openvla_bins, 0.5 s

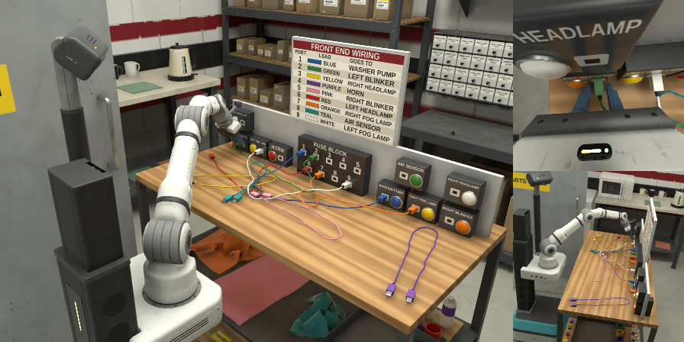R -76 -123 1973, 38 61 70, 71 30 -64, 29. Base. Camera 748, 0 -91 -41

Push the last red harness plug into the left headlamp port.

111 115 104 128 115 122 67 128 128 128
